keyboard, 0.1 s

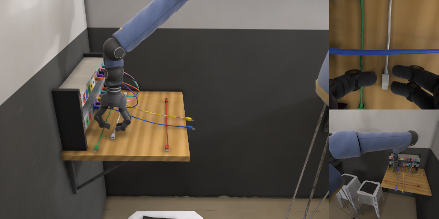R -222 673 1087, -9 100 -1, 100 9 -1, 23, tips 0 -23 159, 15 22 160, -15 22 160. Base. Camera 1557, 0 47 88, 100 -1 0

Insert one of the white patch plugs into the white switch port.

> a1 f6 s1
